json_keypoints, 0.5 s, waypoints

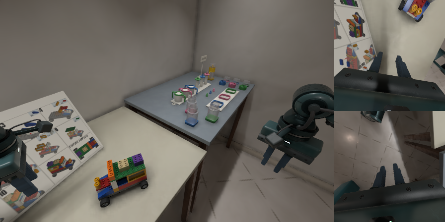R 342 -332 151, 0 0 -100, 82 58 0, 21. L 340 326 151, 0 -1 -100, -81 -58 0, 37. Base. Camera 119 -7 491, 84 -7 -53, -8 -100 0
{"right": {"points": [342.1, -332.5, 271.4, 325.1, -344.3, 151.4, 359.0, -320.5, 151.4]}, "left": {"points": [340.0, 327.2, 270.6, 317.0, 309.6, 150.7, 363.7, 343.1, 150.6]}, "base": [0.0, 0.0, 0.000]}

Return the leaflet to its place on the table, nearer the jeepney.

{"right": {"points": [342.0, -332.5, 271.5, 325.0, -344.3, 151.5, 358.9, -320.4, 151.5]}, "left": {"points": [352.8, 369.8, 326.1, 333.8, 330.7, 210.6, 376.6, 368.6, 205.0]}, "base": [-0.1, 0.1, 0.000]}
